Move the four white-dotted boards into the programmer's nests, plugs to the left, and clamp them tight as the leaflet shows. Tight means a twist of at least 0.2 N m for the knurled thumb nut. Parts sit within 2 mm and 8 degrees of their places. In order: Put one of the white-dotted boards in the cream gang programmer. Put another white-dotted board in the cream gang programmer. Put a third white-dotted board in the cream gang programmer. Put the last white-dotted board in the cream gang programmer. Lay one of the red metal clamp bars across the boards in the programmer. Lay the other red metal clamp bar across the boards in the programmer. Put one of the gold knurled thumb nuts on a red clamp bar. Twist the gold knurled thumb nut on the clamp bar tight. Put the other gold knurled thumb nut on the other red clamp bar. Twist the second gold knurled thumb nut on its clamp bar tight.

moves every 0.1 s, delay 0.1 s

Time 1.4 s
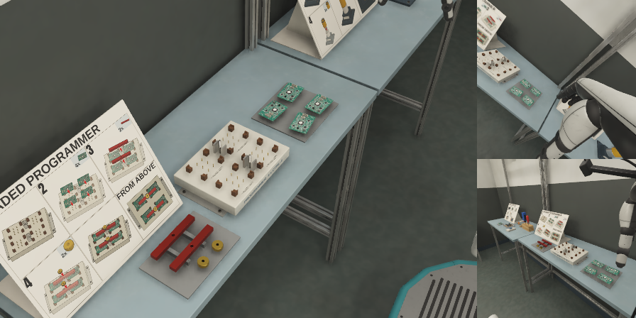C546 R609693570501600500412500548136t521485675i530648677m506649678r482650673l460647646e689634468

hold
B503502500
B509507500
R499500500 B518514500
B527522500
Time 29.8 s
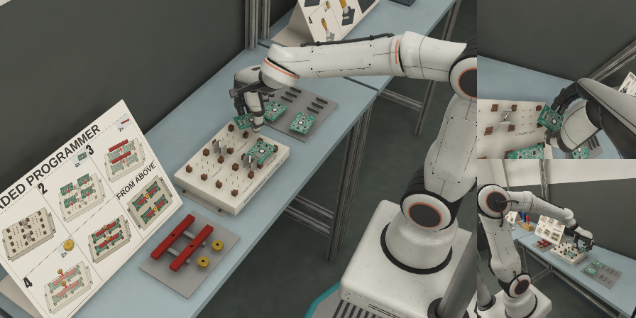C546 R506756537501600502452499587049t522530676i534600678m509600678r486558588l469557579e610658461

R483498489499477502500
R483499489499478502500
R483500490499480502500
R486502492499484502500
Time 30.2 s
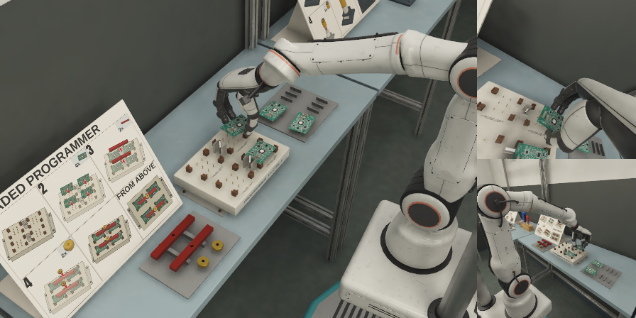C546 R498756532500600502425499566049t522530676i534600678m509600678r486558588l469557579e609658462

R489504494499488502500
R494506497499493502500
R498506499499498501500
hold
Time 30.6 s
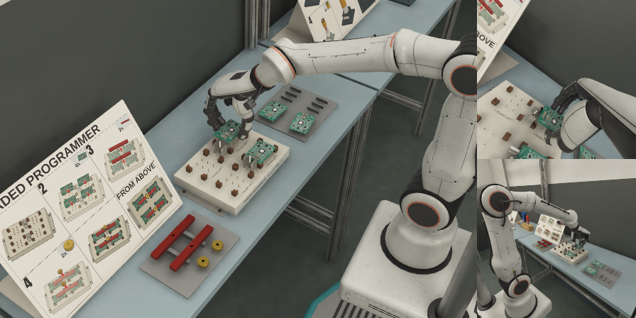C546 R494759530499600502417499556049t522530676i534600678m509600678r486558588l469557579e607658463

hold
hold
R501500500
hold
hold
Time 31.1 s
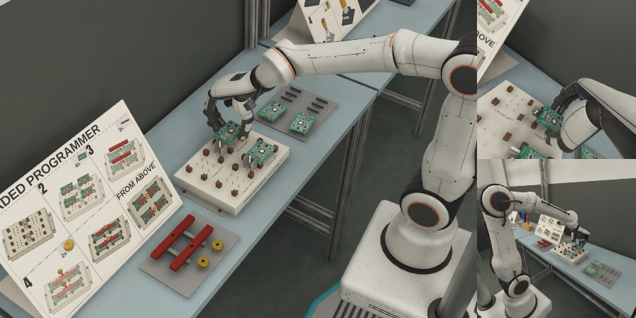C546 R494759530499600501418499557049t522530676i534600678m509600678r486558588l469557579e607658463

hold
hold
hold
R501499501
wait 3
R502502501500499500500
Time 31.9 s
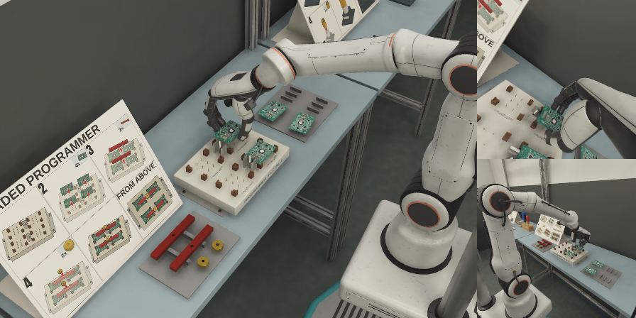C546 R494759530499600501418499557049t522530676i534600678m509600678r486558588l469557579e607658463

R504504502500498500500
R503507501
R502507501
R501507500
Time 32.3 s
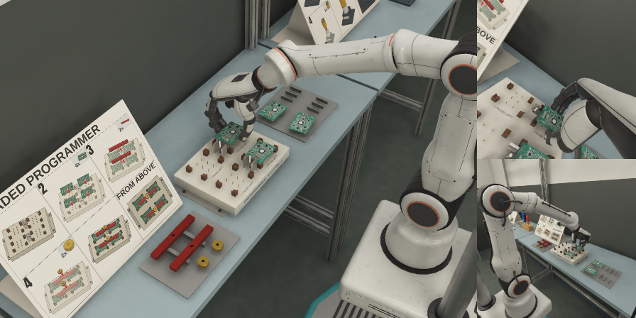C546 R495761531499600501417499555049t522530676i534600678m509600678r486558588l469557579e606658464

R501505500
R500503499
R500502499
R500501499
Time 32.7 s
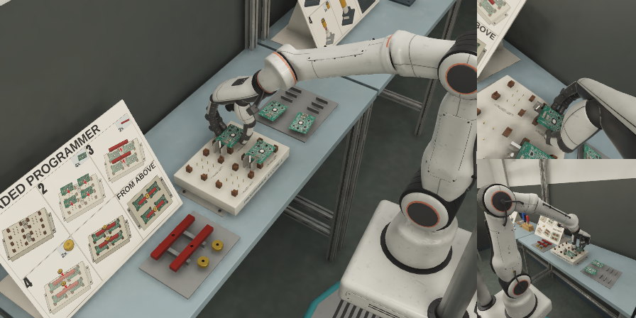C546 R495763531499600501417499555049t522530676i534600678m509600678r486558588l469557579e606658464

R500501499
hold
hold
hold
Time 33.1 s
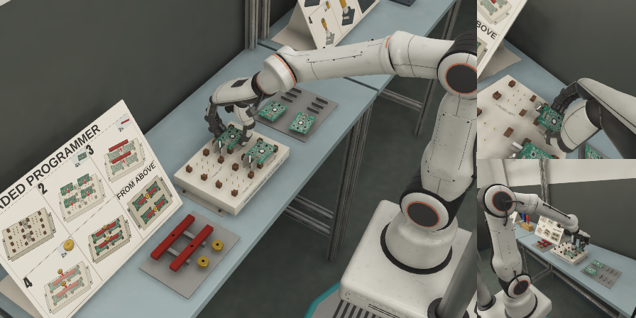C546 R495764530499600501417499555049t522530676i534601678m509600678r486558588l469557579e606658464

Rt500502500i500499500m500499500
Rt501500500i500499500m500499500
Rt500499500i500501500m500501500
Rt500498500i500502500m500502500
Rt500498500i500503500m500503500
Rt500497500i500503500m500503500
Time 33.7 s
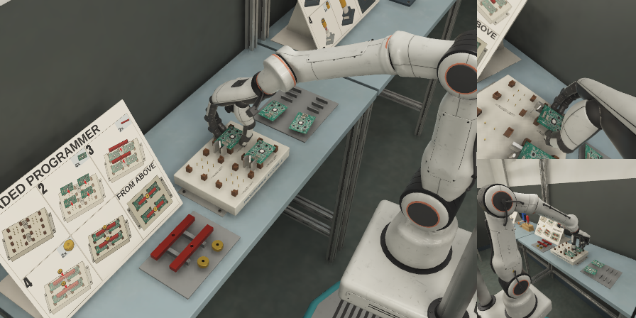C546 R495764530499600501417499555053t522528676i534603678m509602678r486558588l469557579e606658464

Ri500505500m500505500r500500503l500499502
Rt499498500l501499503
Rr500500503l501499504
Rr500500503
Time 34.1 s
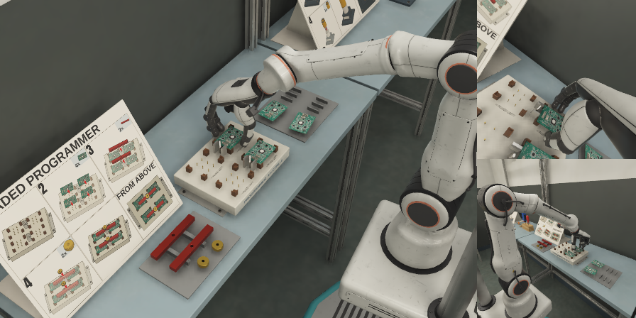C546 R495764530499600501417499555060t522526676i534607678m509607678r486558591l470556582e606658464

Rl500500502
Rr500499502
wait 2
R501496500t500499500i500501500m500501500
R501492500
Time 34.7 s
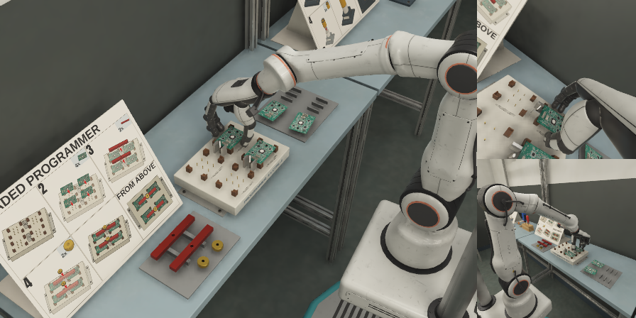C546 R495763530499600501417499555061t521525676i534608678m509608678r486557594l470556584e606658464

R501485501
R502480502
R506474505
R511471512
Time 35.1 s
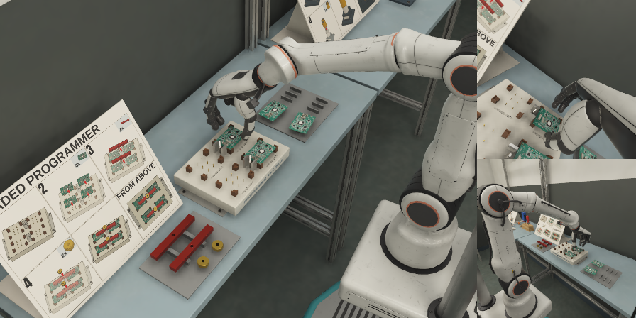C546 R496755532499600501417498555062t521525676i534608678m509608678r486557594l470556584e609658462

R522480524499501500500
R532492537499502500500
R538506543500502500500
R540515546500502500500
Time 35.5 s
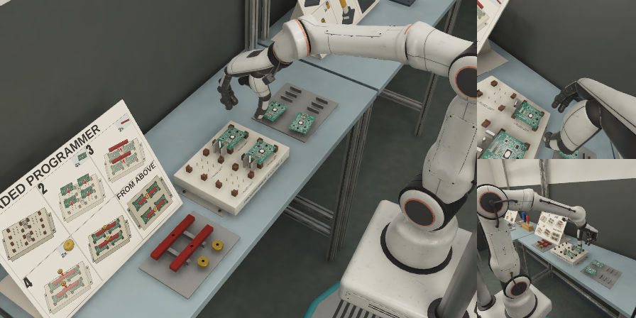C546 R508751546498600500418498557062t521525676i534608678m509608678r486557594l470556584e610658461

R539520545500502499500
R534520540501502499500
R526518529501502499500
R519516520
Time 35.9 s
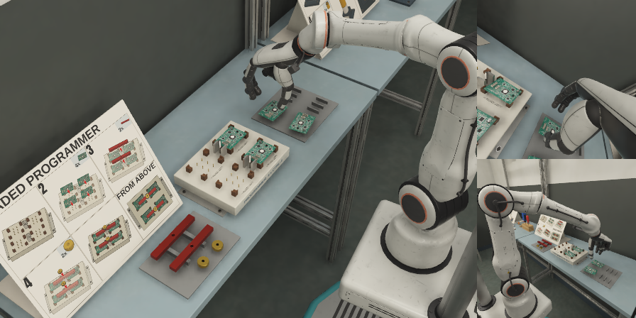C546 R523759563498600499419499559062t521525676i534608678m509608678r486557594l470556584e606658466

R509512510
R503508502
hold
R500500499
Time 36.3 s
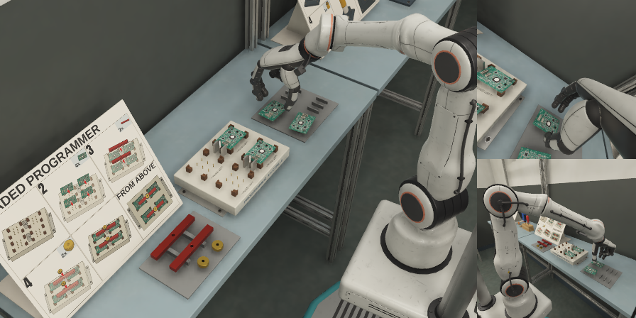C546 R525763565499600500420499559062t521525676i534608678m509608678r486557594l470556584e605659468

hold
hold
hold
R499504500501501500500
R498508501
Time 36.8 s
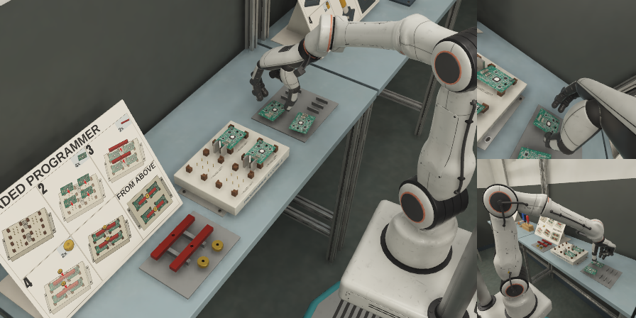C546 R525763566499600501420499560062t521525676i534608678m509608678r486557594l470556584e605659468

R498512501
R500512500
R500512500
R500509500
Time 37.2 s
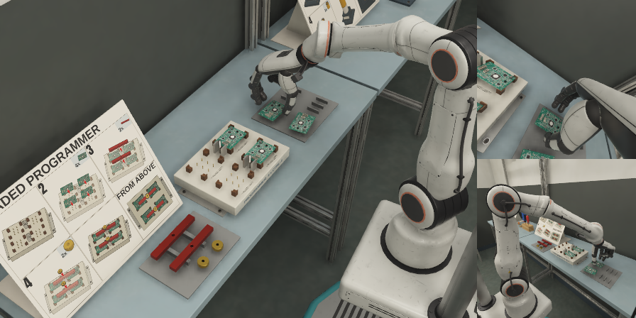C546 R525769566499600501420499560062t521525676i534608678m509608678r486557594l470556584e603659471

R500506500
R501503499
R501502499
hold
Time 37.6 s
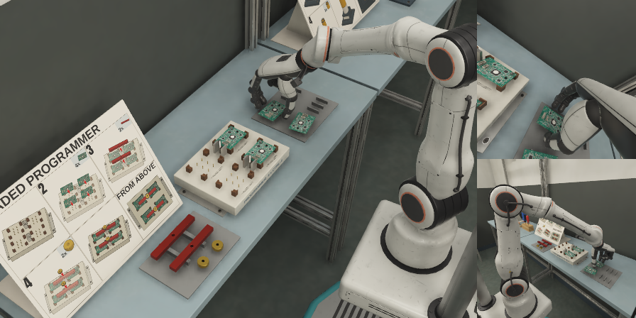C546 R524771566499600501420499560062t521525676i534608678m509608678r486557594l470556584e603659472

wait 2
Rt500505500i500495500m500494500
hold
Ri500495500m500494500
Rt500504500i500495500m500494500
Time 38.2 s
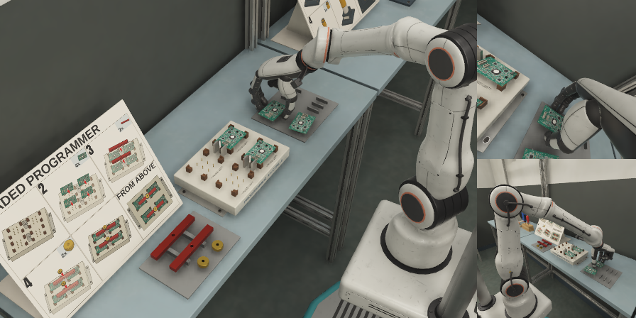C546 R525771566499600501420499560053t521529676i534604678m509603678r486557594l470556584e603659472

Ri500495500m500494500
Rt500499500i500495500m500499500
Rt500501500i499499500m500499499
Rt500504500m500498499r500501498l501500498
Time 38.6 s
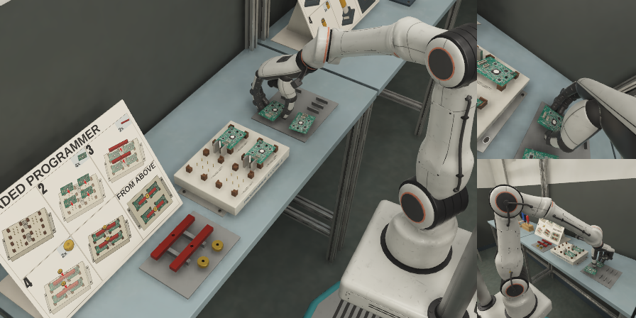C546 R524771566499600501420499560050t521528677i534599678m509600678r486557594l470556584e603659472

Rm500497499r500501496l501500497
Ri500499500l501501496
Rt500504499i500498499r500501496l500501497
hold
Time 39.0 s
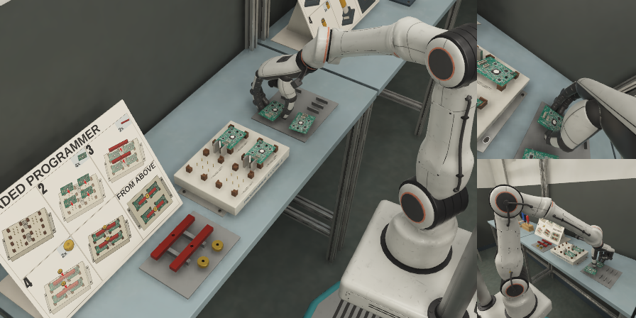C546 R525771566499600501420499560049t521529677i533600678m509599678r486558590l470556581e603659472

hold
R500496500
R500491500
R500485498
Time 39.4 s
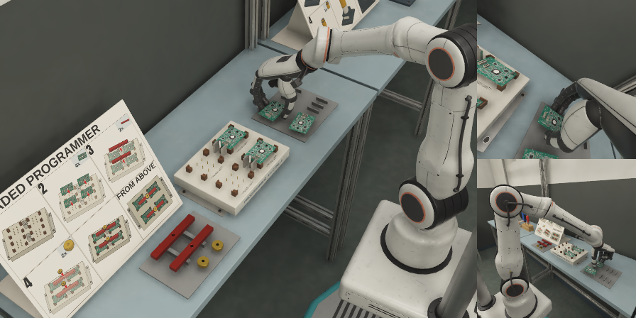C546 R524770566499600501420499560049t521529676i533600678m509599678r486558588l470557580e603659471

R498481496
R494477491
R488477484
R479479473500499500500
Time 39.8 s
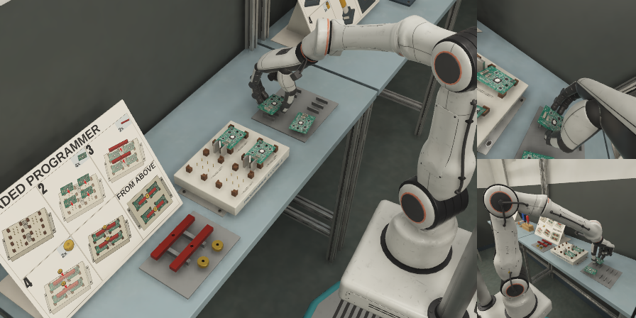C546 R522762563499600501420498560049t521529676i533600678m509599678r486558588l470557580e606658466

R472484463
R467490456500499500500
R463493452499498500500
R462494451
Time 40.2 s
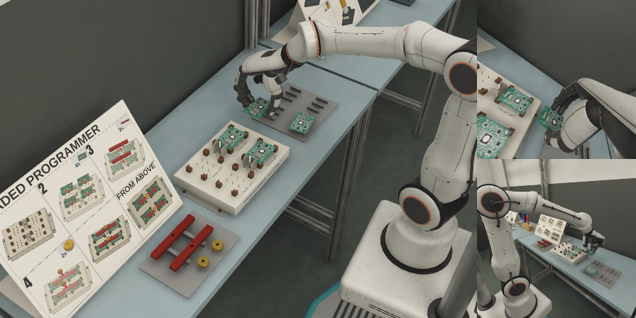C546 R509756546499600502419498559049t521529676i533600678m509599678r486558588l470557580e610658461

R462494451499499501500
R461494450499498501500
R461495450
R466499455499499501500
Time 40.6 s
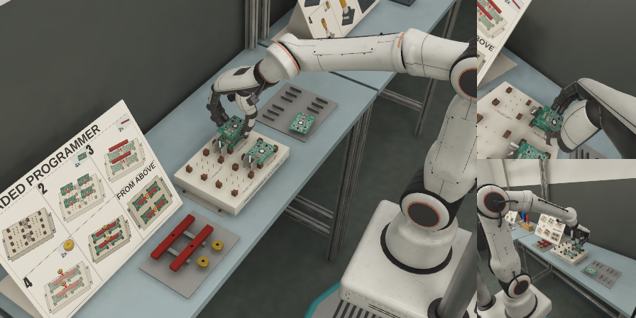C546 R492753524499600502418498557049t521529676i533600678m509599678r486558588l470557580e609658462

R469502460
R479508472498499501500
R487513483
R495512493
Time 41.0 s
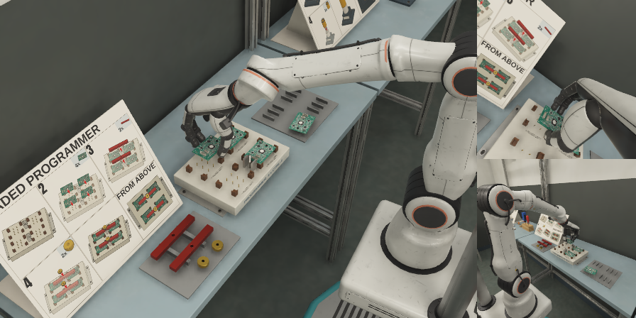C546 R480756509499600502417498556049t521529676i533600678m509599678r486558588l470557580e604658464

R499508498
hold
hold
hold
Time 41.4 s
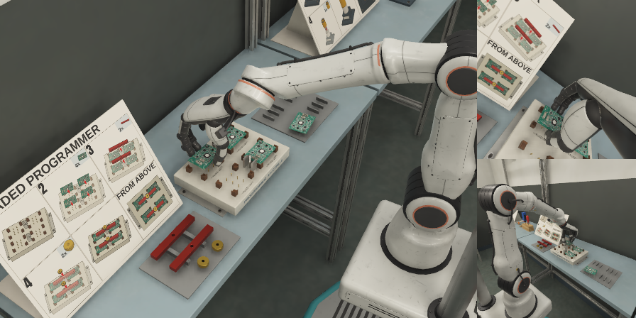C546 R479759508498600501417498556049t521529676i533600678m509599678r486558588l470557580e603658464

hold
R501500500
hold
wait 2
R500502499501499500500
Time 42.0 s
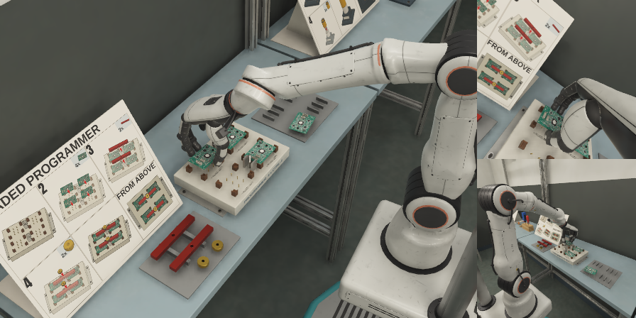C546 R479759507498600501417498556049t521529676i533600678m509599678r486558588l470557580e603658464

R499505498501498499500
R499507498500498499500
R500507499
R501507500
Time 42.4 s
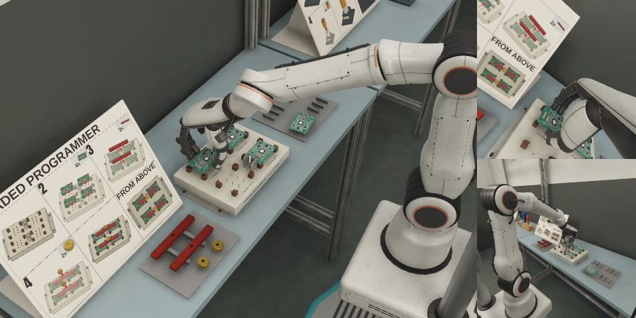C546 R479762507500600501416499554049t521529676i533600678m509599678r486558588l470557580e602659465

R501505501
R501503501
R501501501
R502500501
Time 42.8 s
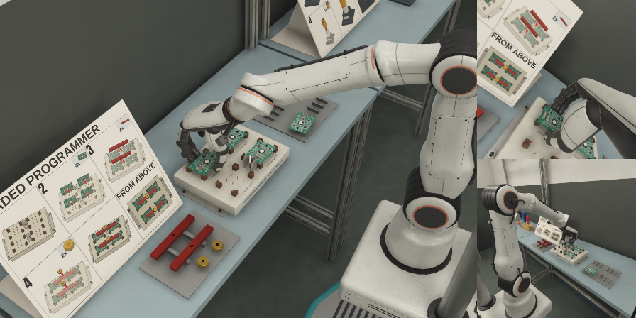C546 R479764507499600501416499554049t521529676i533600678m509599678r486558588l470557580e601659465

R502500501
R501500501
R501500501
hold
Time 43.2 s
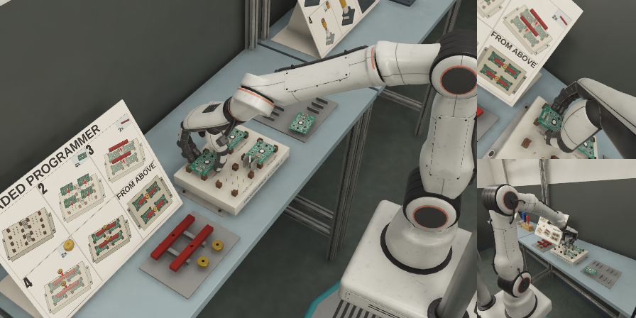C546 R479764507499600501416499554049t522529677i534600678m509599678r486558588l470557580e601659465

hold
Rt500502500i500499500m500499500
Rt499500500i499500500m500499500
Rt500499500i500501500m500501500
Rt500498500i500502500m500502500
Rt500498500i500503500m500503500
Rt500497500i500503500m500503500
Rt500497500i500505500m500507500r500499502l500499502
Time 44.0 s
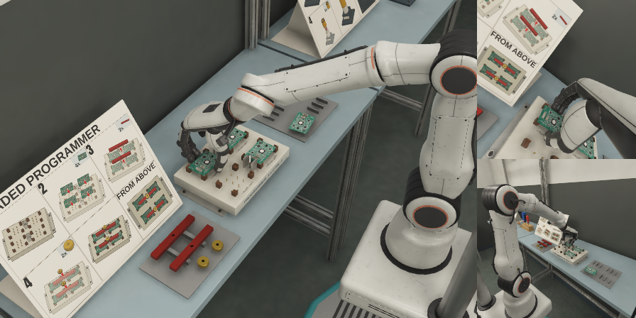C546 R479764507499600501416499554054t521527677i533603678m509602678r486558588l470557580e601659465

Rr500500503l500500502
Rt500499500i500503500l500499503
Rr499500503
Rl500500502
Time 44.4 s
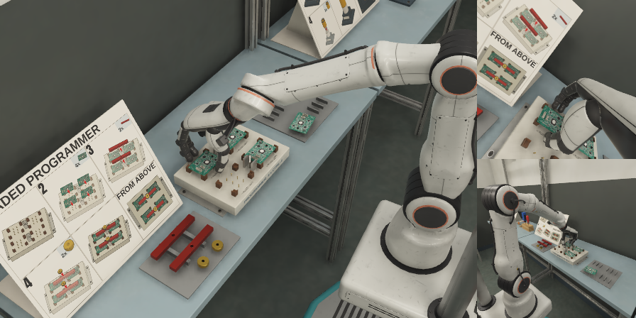C546 R479764507499600501416499554062t521524677i533607678m509608678r486558592l469556583e601659465

Rr500499502l501500502
Rt500501500r500499502
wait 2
Rt500505500i500496500m500494500
hold
Rt500505500i500496500m500494500
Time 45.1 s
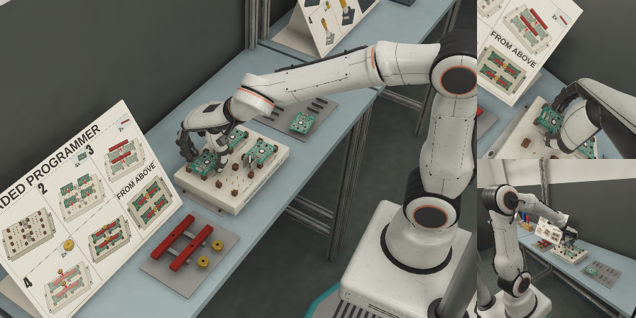C546 R479764507499600501416499554054t521528677i533604678m509604678r486557594l470556585e601659465

Rt500504500i500496500m500494500
Rt500499500i500496500m500494500
Ri500496500m500494500
Ri500496500m500500499
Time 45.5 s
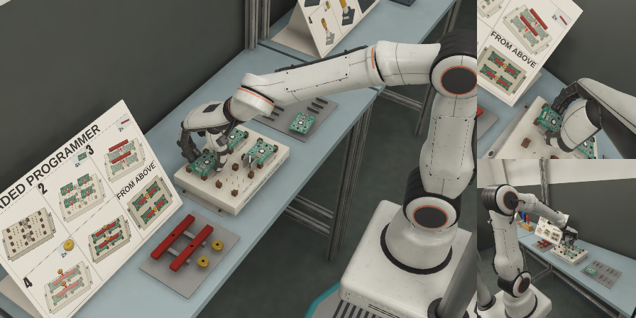C546 R479764507499600501416499554050t521527677i533599678m509598679r486557594l470556585e601659465

R501500500i500496500
Rt500504500i501500500m500497499r500500499
Rt500505500m500495500r500501497l500500498
Rm500496500r500500496l500500496
Rt500504499i499499499r500500496
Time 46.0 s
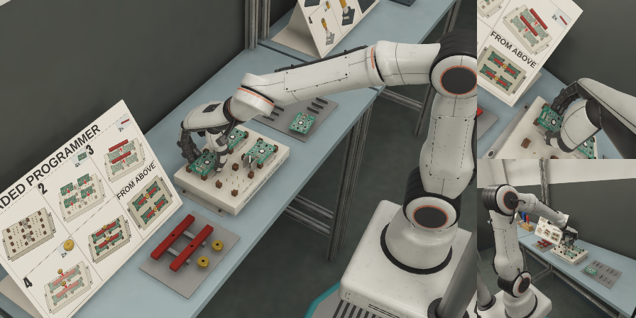C546 R479764507499600501416499554049t521528677i534600678m509598679r486557591l470556582e601659465

Rr500501497l501501497
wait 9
Rt500502500m500498499
Rt501500500i500500501m500499500
Rt500499500i500501500m500501500
Rt500498500i500502500m500502500
Rt500497500i500503500m500503500
Rt500497500i500503500m500503500
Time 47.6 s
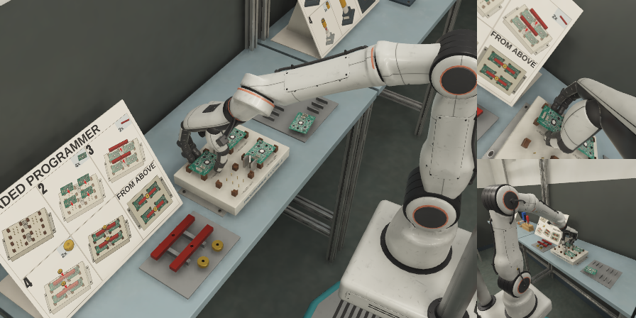C546 R479764507499600501416499554052t521527677i533601678m509600679r486558588l470557580e601659465

Rt500494500i500505500m500508500r500500502l500499502
Rr500500503
Rt500496500i500503500m500505499l500500502
Ri500502500r500500503l500500503
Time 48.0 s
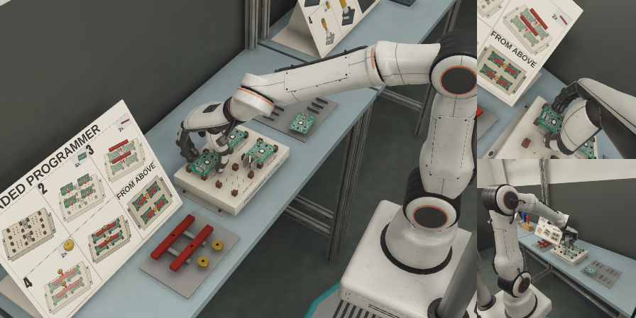C546 R479764507499600501416499554064t521522676i533606678m509608679r486558591l470556582e601659465

hold
Rr500499502
Rm500499500
Rt500501500
hold
R502497500t500502500i500501500m500501500
R502494500t500503500
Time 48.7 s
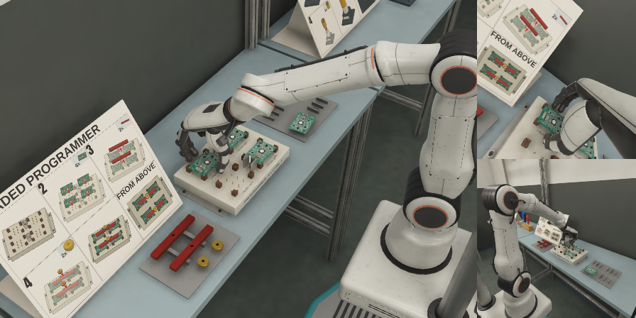C546 R479764507499600501416499554064t521522676i533608678m509608678r486557594l469556584e601659465

R501488500t500502500
R501482501500501500500
R504476503500504500500
R510472506500508500500
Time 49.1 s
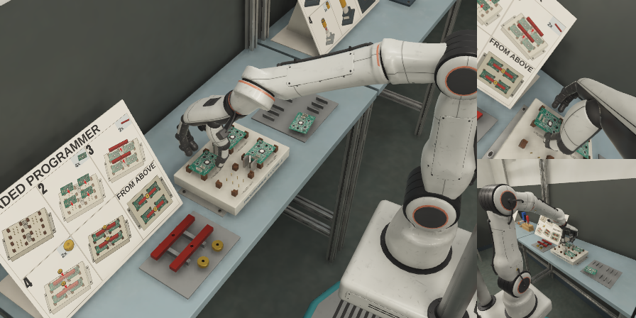C546 R480757508499600501418499557064t521524677i533609678m509609678r486557594l469556584e604658464

R516472510500515500500
R522479514500523500500
R525488517500528500500
R525496518500530499500
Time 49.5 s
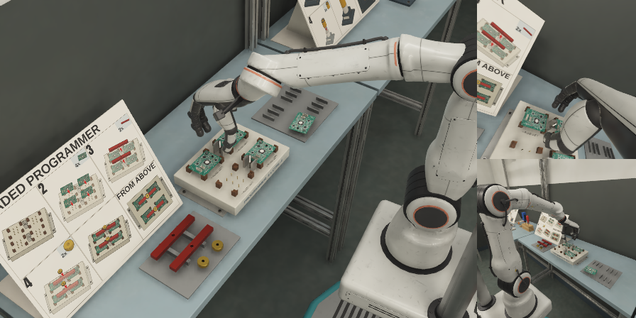C546 R488747513498600501439498580064t521524677i533609678m509609678r486557594l469556584e610658462

R524502517500531498500
R523505515500530498500
R522505515501530498500
R522505515501531498500
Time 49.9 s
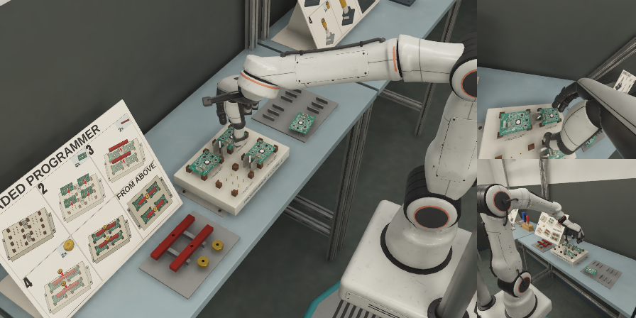C546 R499748521498600501482499598064t521524677i533609678m509609678r486557594l469556584e608658463

R521506515500531498500
R521506515500531498500
R521505515500531498500
R521505514500531499500
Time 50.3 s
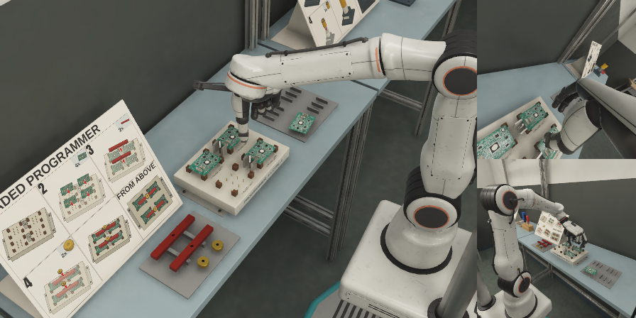C546 R508751527499600501529499596064t521524677i533609678m509609678r486557594l469556584e599659465

R521505514500531499500
R521505514500531498500
R521505515500531498500
R521506515499531498500
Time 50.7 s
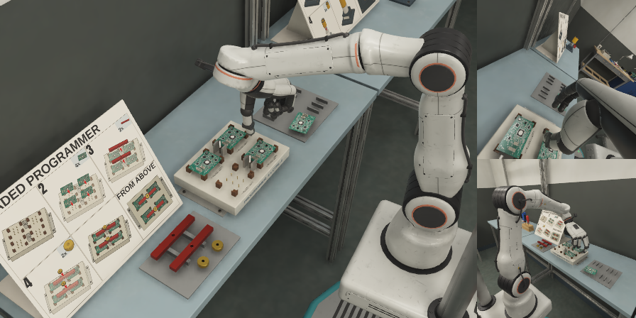C546 R517752533500600501569499572064t521524677i533609678m509609678r486557594l469556584e591660469

R521506515499532499500
R521505515500531499500
R522505515500531499500
R523506515499530499500
